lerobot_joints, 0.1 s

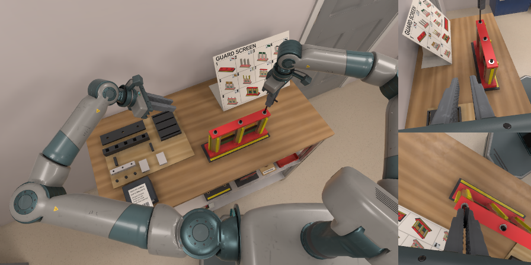R joints 100 20 -92 98 -80 90 32, 585 -35 275, -1 0 -100, -71 70 0, 5. L joints 93 84 -80 114 -58 65 -39, 523 360 353, 29 -64 -71, -91 -41 0, 22. Torso joints 791. Base. Camera 24 229 1084, 46 3 -89, 1 -100 -3
{"right_j1.pos": 100.2, "right_j2.pos": 20.5, "right_j3.pos": -92.1, "right_j4.pos": 97.8, "right_j5.pos": -80.2, "right_j6.pos": 90.1, "right_j7.pos": 31.8, "right_grip.pos": 4, "left_j1.pos": 93.2, "left_j2.pos": 84.3, "left_j3.pos": -80.2, "left_j4.pos": 114.1, "left_j5.pos": -57.7, "left_j6.pos": 65.0, "left_j7.pos": -38.7, "left_grip.pos": 17, "t1.pos": 791.2, "forward.pos": 0.0, "left.pos": 0.0, "turn_left.pos": 0.0}

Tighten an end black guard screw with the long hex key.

{"right_j1.pos": 100.3, "right_j2.pos": 20.7, "right_j3.pos": -92.5, "right_j4.pos": 98.2, "right_j5.pos": -80.2, "right_j6.pos": 89.7, "right_j7.pos": 39.0, "right_grip.pos": 0, "left_j1.pos": 93.3, "left_j2.pos": 84.3, "left_j3.pos": -80.2, "left_j4.pos": 114.2, "left_j5.pos": -57.6, "left_j6.pos": 65.0, "left_j7.pos": -38.6, "left_grip.pos": 17, "t1.pos": 791.1, "forward.pos": -0.1, "left.pos": 0.0, "turn_left.pos": 0.0}
